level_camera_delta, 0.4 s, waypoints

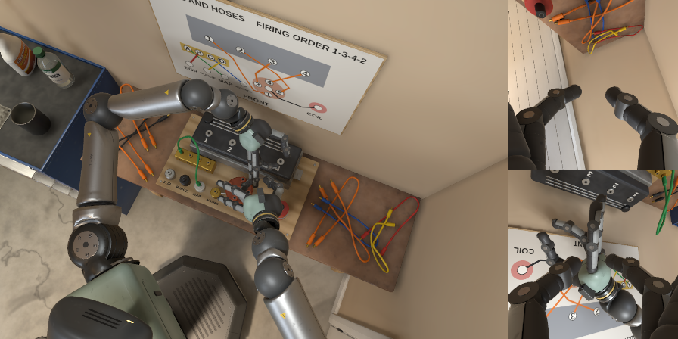R 8 914 244, -10 64 76, -99 4 -16, 26, tips 0 -22 145, 23 103 129, 0 21 147, -23 97 134. L 70 983 334, 64 64 -41, 71 -29 65, 26, tips 0 23 145, 23 -100 131, 0 -21 147, -23 -101 131. Base. Camera 1309, 0 96 29, 100 0 0

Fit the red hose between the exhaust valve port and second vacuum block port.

R584555481489472461501t500500500i500500500m500500500r500504497 L500500500500500500499i500498498m500499500r500497497 B500500500
